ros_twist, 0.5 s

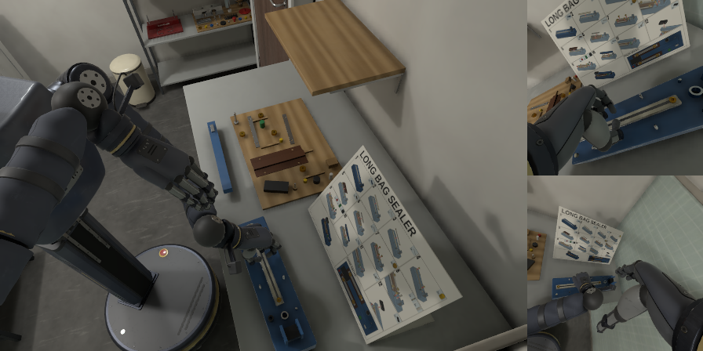R 440 29 439, 0 0 -100, 100 0 0, 96, tips 15 -12 123, 21 106 124, 4 106 125, -13 107 122, -28 104 102. L 563 61 90, 10 -11 -99, -72 -69 0, 5, tips 17 -32 106, 18 -60 108, 6 -44 69, -10 -41 62, -22 -39 56. Camera 728 -245 931, -24 55 -80, 95 30 -8

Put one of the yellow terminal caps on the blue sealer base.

right_twist: {linear: {x: 0.000, y: 0.000, z: 0.000}, angular: {x: 0.00, y: 0.00, z: 0.00}}
right_gripper: {position: 0.096}
right_thumb: {thumb_x: 0.000, thumb_y: 0.000, thumb_z: 0.000}
right_index: {index_x: 0.000, index_y: 0.000, index_z: 0.000}
right_middle: {middle_x: 0.000, middle_y: 0.000, middle_z: 0.000}
right_ring: {ring_x: 0.000, ring_y: 0.000, ring_z: 0.000}
right_little: {little_x: 0.000, little_y: 0.000, little_z: 0.000}
left_twist: {linear: {x: 0.000, y: 0.001, z: 0.040}, angular: {x: 0.00, y: 0.00, z: 0.00}}
left_gripper: {position: 0.004}
left_thumb: {thumb_x: 0.000, thumb_y: 0.000, thumb_z: 0.000}
left_index: {index_x: 0.000, index_y: 0.001, index_z: -0.002}
left_middle: {middle_x: 0.000, middle_y: 0.001, middle_z: 0.009}
left_ring: {ring_x: 0.000, ring_y: 0.002, ring_z: 0.007}
left_little: {little_x: 0.001, little_y: 0.000, little_z: 0.005}
